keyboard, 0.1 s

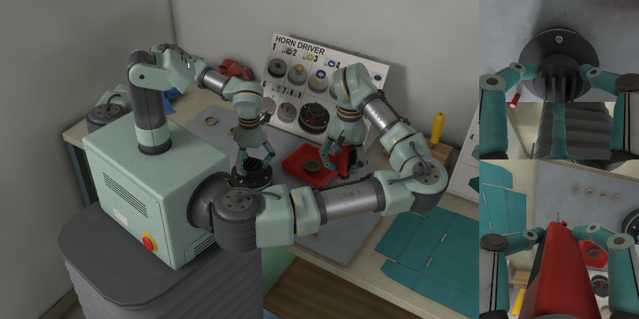R 214 933 1072, -1 100 0, -57 0 82, 41, tips 0 -28 144, 26 13 145, -25 13 145. L -20 1089 1266, 0 100 0, 100 0 -9, 59, tips 0 36 146, 32 -19 146, -34 -20 146. Base. Camera 1986, -3 64 76, 100 5 0

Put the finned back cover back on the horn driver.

R> x15 L> w1 x15
